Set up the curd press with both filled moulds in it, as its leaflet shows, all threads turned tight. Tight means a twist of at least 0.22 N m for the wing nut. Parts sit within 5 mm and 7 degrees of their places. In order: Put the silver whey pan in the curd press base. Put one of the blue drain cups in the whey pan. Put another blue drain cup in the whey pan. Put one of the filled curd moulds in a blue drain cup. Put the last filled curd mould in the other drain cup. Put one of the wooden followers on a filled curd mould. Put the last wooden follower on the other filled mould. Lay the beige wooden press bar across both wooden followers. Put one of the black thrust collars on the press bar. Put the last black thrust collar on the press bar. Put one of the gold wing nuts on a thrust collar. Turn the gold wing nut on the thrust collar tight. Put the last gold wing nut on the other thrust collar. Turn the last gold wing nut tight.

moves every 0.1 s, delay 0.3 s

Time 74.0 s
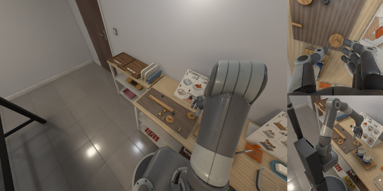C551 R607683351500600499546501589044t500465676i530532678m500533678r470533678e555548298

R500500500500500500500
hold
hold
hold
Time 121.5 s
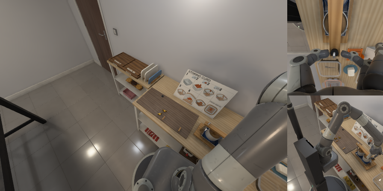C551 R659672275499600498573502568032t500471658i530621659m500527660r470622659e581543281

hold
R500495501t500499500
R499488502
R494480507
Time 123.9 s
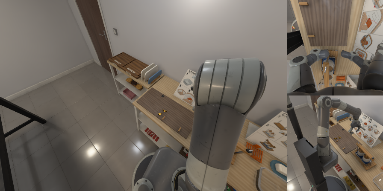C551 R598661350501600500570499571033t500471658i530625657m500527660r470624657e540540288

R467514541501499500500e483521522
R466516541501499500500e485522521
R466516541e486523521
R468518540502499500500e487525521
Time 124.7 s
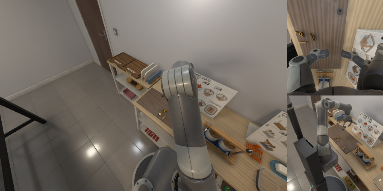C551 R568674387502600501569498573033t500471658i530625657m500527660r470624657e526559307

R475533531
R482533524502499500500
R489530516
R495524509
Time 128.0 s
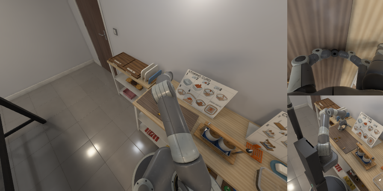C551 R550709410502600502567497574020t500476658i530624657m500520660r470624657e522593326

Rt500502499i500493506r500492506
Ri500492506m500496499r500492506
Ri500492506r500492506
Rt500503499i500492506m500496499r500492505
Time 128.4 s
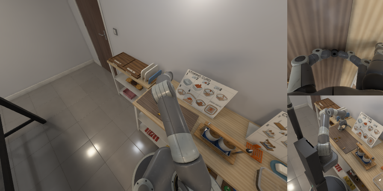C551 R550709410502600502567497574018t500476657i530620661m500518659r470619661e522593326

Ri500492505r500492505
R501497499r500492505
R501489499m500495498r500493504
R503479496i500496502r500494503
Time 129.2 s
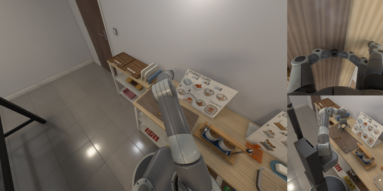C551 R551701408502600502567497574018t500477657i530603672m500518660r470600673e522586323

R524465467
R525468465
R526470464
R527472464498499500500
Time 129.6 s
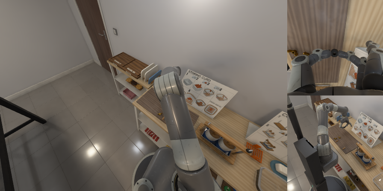C551 R560685396502600503567496575018t500477657i530601674m500518660r470600673e523569314

R527473463
R528475462
R529477461e510475475
R530478461499499500500e510477475
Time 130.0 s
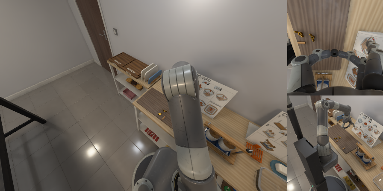C551 R572672380502600503566497575018t500477657i530601674m500518660r470600673e528554303

R529479461
R530480460
R530481459
R530483459
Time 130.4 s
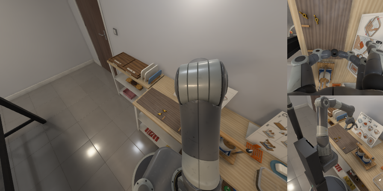C551 R583664365502600503565497576018t500477657i530601674m500518660r470600673e531546294

R531484459
R531487459499499500500
R531489458e512489477
R530492459
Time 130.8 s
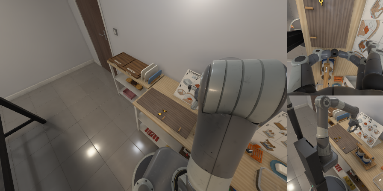C551 R595656347502600503565497576018t500477657i530601674m500518660r470600673e538537282

R528497461
R526504466
R520510474
R512513484499499499500
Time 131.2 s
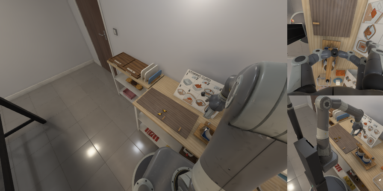C551 R608652329501600503564497577018t500477657i530601674m500518660r470600673e545532270

R505512493
R502508498
R501504499
hold
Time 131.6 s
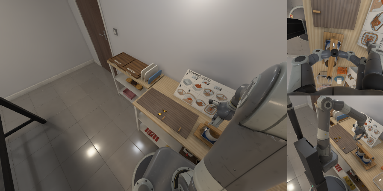C551 R616656318502600502564497577018t500477657i530601674m500518660r470600673e549531268

hold
hold
hold
hold
hold
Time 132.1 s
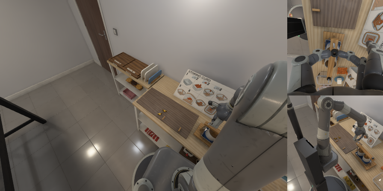C551 R616658318502600502564497577018t500477657i530601674m500518660r470600673e549531270

R499505501498501501500
R499511501496501502500
R500514501497500502500
R500513500
R500510499
R500508500500500500500
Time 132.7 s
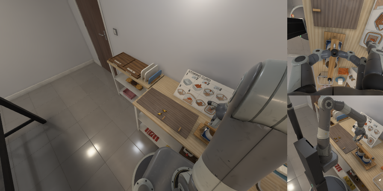C551 R616660318501600499565500576018t500477657i530601674m500518660r470600673e549533274

R500507501
R500508500
R500511499e499505510
R500513500
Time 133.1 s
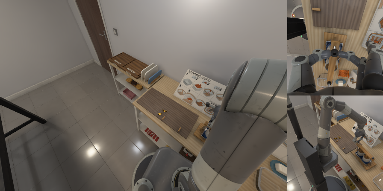C551 R616665318500600498564502577018t500477657i530601674m500518660r470600673e550535279

R500512501
R500509499
R500505499
hold
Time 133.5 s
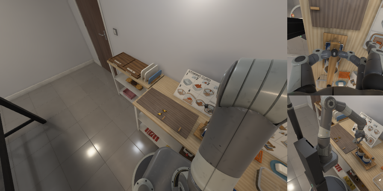C551 R616669318500600498564502577018t500477657i530601674m500517660r470600673e550537282

hold
hold
Rt500502499m500498499
Rt500501500m500499500
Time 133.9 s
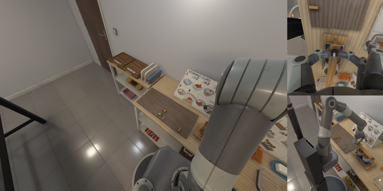C551 R616672318500600498564502577018t500477657i530601674m500517660r470600673e551538284

Rt500498500m500501500
Rt500497500m500503500
Rt500495500m500504500
Rt500494500i500507496m500507500r500507496
Rt500497500i500515490r500514492
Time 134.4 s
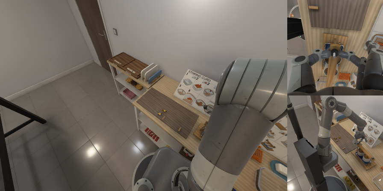C551 R616672318500600498564502577019t500476658i530601674m500519660r470600673e551538284

Ri500516490r500515490
Ri500515489r500514491
Ri500510492r500511492
Rr500508494
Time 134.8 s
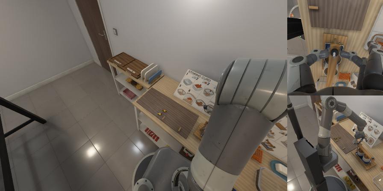C551 R616672318500600498564502577031t500471657i530607670m500525660r470607670e551538284

Ri500504497
hold
hold
R498493501500502500500r500501499
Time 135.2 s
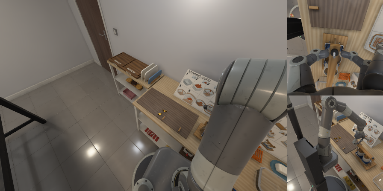C551 R616672318500600498564502577032t500471657i530622659m500526660r470622659e551538284

R495487504500505500500
R487485508500508500500
R480487513500511500500
R474491518500513500500r500502498
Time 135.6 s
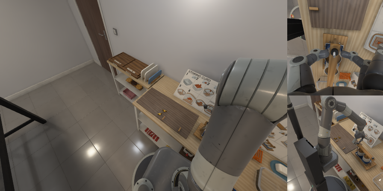C551 R615670318500600498566502575032t500471657i530625657m500526660r470624658e550537283

R471496519500514500500
R473499517500512500500
R479500513500509500500
R486501509500506500500e488503504
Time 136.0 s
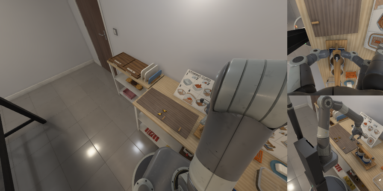C551 R606665325500600499578501562032t500471657i530625657m500526660r470623659e544536280

R491501506500504500500
R495500504
R499500501
hold
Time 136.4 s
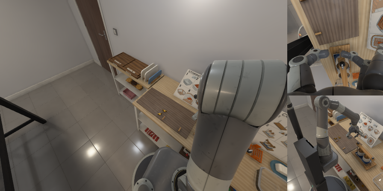C551 R598665330500600498586501551032t500471657i530624657m500526660r470623659e538536280

hold
Rt500500501
Rt500493508i500496504m500508507r500498502
Rt500475518i500485511m500527517r500487509
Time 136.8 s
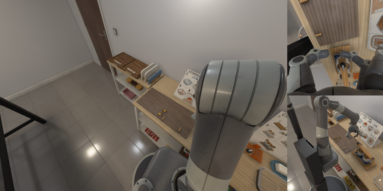C551 R597665331500600498586501551032t500471657i530624657m500526660r470623659e537537281

Rt500451519i500479515m500549518r500475515
Rt500449511i500474515m500553509r500477514
Rt500465502i500486507
Rt500482498r500491504
Rt500491497i500496501m500505499
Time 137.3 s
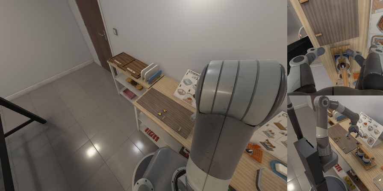C551 R597665331500600499586501551083t500447675i530608670m500554678r470609669e537537281

hold
R500499500500501500500t500501499i500493501m500496500r500494501
R499493501500503500500t500511499i500487500m500488500r500487500
R495486503500505500500m500489500
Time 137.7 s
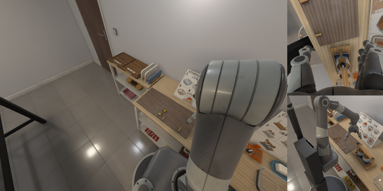C551 R597665331500600499586501551152t500411677i530593677m500589678r470592678e537537281

R485485509500508500500t500510499i500490499m500490499r500490499
R474489517500512500500t500507500i500489500m500489500r500490500
R465498524500515500500t500506500i500488500m500489500r500489500
R460507527500517500500t500506500i500488500m500488500r500489500
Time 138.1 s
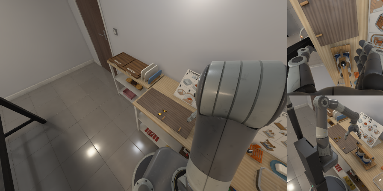C551 R596662331500600499588501547138t500418676i530580678m500579679r470580679e536536279

R459513527500518500500t500507500i500488500m500489500r500489500e469516515
R459516526500518500500t500507500i500488500m500489500r500489500e467518517
R460519526501518500500t500508500i500488500m500488500r500488500e469520517
R462523525501518500500t500509500i500488500m500488500r500489500
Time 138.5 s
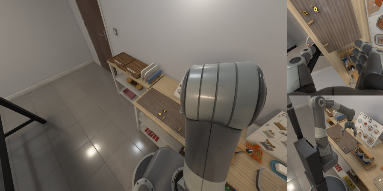C551 R582661341500600499597501526117t500426676i530566678m500566678r470567678e527538280

R464527524501518500500t500510500i500488500m500488500r500488500
R466529523501518500500t500511500i500488500m500488500r500488500
R469531520501517500500t500511500i500495500m500490500r500488500
R474533516501516500500t500511500i500495500m500495500r500495500
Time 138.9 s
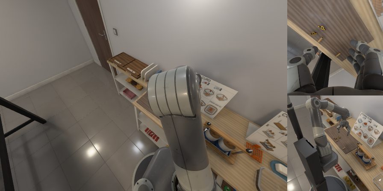C551 R564669353500600499600500498094t500434676i530551678m500552678r470553678e513547288

R482531512502513500500t500510500i500496500m500497500r500496500
R490527507502510501500t500511500
R496519503501508501500t500500499i500499500r500499500
R500512501501505500500t500503499i500497499m500497499r500497499
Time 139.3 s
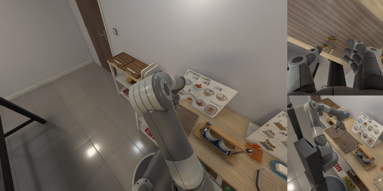C551 R551683362501600499596499471070t500446676i530542678m500540678r470540678e502560296

R500506500t500504500i500499500m500499500r500499500
Rt500505500
R501500500500500500500t500505500
Rt500501500i500499500m500499500r500499500
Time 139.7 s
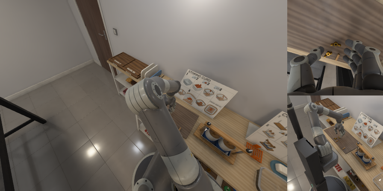C551 R547692364500600500591500459062t500453676i530538678m500538678r470539678e498567300

Rt500503500i500501500m500501500r500500499
Ri500501500m500501500r500500499
Ri500501500r500501500
hold
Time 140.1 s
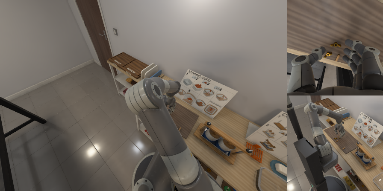C551 R548693364500600500591500459057t500457676i530538678m500538678r470538678e498567300

hold
R500506500
R501513500500501500500e497510506
R501518500r500499500
R500519500
R500515500
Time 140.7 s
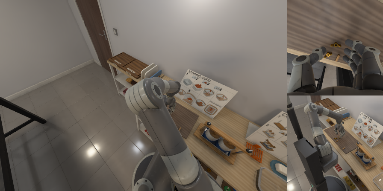C551 R547694364500600500591500459056t500459676i530538678m500538678r470539678e498567301

R501510500
R500505500
hold
R500500499
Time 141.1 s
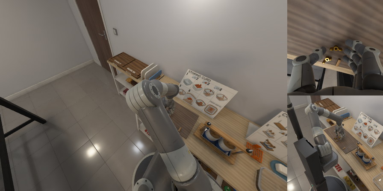C551 R548701364500600500591500458056t500459676i530538678m500538678r470538678e498572304

hold
Rt500504500i500496500m500496500r500496500
Rt500512500i500488500m500488500r500488500
Rt500512500i500488500m500488500r500488500
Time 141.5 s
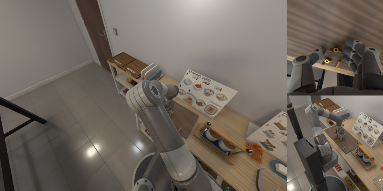C551 R548703364500600500591500458056t500459676i530538678m500538678r470538678e498573304

Rt500502500i500499500m500499500r500499500
Rt500503499i500500499m500499499r500501500
Rt500506498i500500499m500496498r500500499
Rt500507498i500497499r500497499
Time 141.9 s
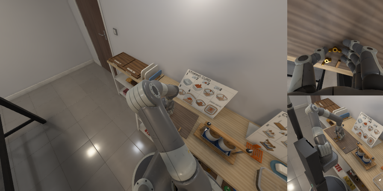C551 R548703364500600500591500458041t500467676i530529678m500531679r470529678e498573304

Rt500507498i500497500m500494499r500496499
Rm500493499
Ri500498500m500492499
hold
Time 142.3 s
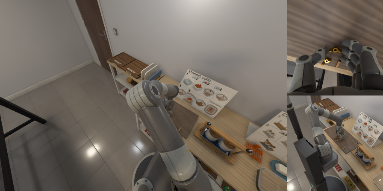C551 R548703364500600500591500458040t500469676i530529677m500532678r470529677e498573304

R500498500t500506499m500491498r500499500
R501492498i500499500
R503486494
R509480486
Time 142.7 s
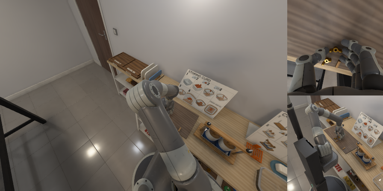C551 R548703364500600500591500458040t500469675i530527677m500532679r470526677e498573304

R515476478
R520474469
R524473464e511472479
R526474462499499500500e513473479
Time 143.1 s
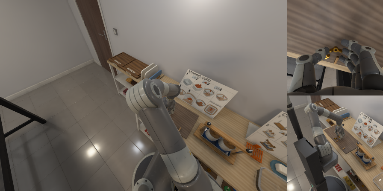C551 R550697361500600500591500458039t500470675i530526677m500532679r470525677e499568301

R528475461e515473479
R529476461e517474479
R530477462e518476479
R532478463e519478479
